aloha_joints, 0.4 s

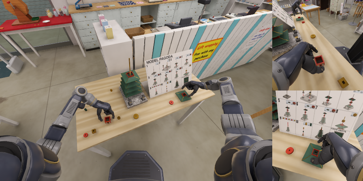R joints 46 59 -45 25 86 -75 -48, 586 -384 61, -16 47 -87, 95 31 0, 45, tips 15 6 124, 15 87 126, 6 44 74, -10 40 66, -21 39 60. L joints 61 38 -71 74 81 -99 -58, 368 199 40, -48 -13 -87, -25 97 0, 41, tips 15 -9 124, 15 -86 126, 6 -44 74, -10 -40 66, -22 -39 60. Torso joints 566. Base. Camera 109 1 680, 61 1 -79, 1 -100 0
[1.062, 0.660, -1.245, 1.288, 1.412, -1.724, -1.005, 0.43, 0.015, -0.009, 0.124, 0.015, -0.086, 0.126, 0.006, -0.044, 0.074, -0.010, -0.040, 0.066, -0.022, -0.039, 0.060, 0.799, 1.038, -0.783, 0.435, 1.496, -1.302, -0.838, 0.47, 0.015, 0.006, 0.124, 0.015, 0.087, 0.126, 0.006, 0.044, 0.074, -0.010, 0.040, 0.066, -0.021, 0.039, 0.060, 0.566, 0.000, 0.000, 0.000]

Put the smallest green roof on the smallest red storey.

[1.056, 0.645, -1.250, 1.253, 1.395, -1.702, -1.038, 0.38, 0.015, -0.011, 0.124, 0.015, -0.082, 0.126, 0.006, -0.044, 0.074, -0.010, -0.040, 0.065, -0.022, -0.039, 0.060, 0.799, 1.037, -0.783, 0.435, 1.496, -1.302, -0.838, 0.47, 0.015, 0.006, 0.124, 0.015, 0.088, 0.126, 0.006, 0.044, 0.074, -0.010, 0.040, 0.066, -0.021, 0.039, 0.060, 0.566, 0.000, 0.000, 0.000]
